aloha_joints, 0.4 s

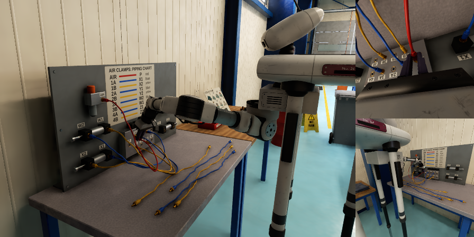R joints -59 108 96 102 -88 -57 -40, 848 59 1019, 48 -6 -87, 12 99 0, 14. Torso joints 671. Base. Camera 63 1070 1443, 46 -85 -24, -88 -48 1
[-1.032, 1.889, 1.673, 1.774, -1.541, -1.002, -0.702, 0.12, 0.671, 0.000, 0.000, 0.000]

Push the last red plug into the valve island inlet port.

[-0.977, 1.852, 1.770, 1.757, -1.412, -0.969, -0.882, 0.00, 0.673, 0.000, 0.000, 0.000]
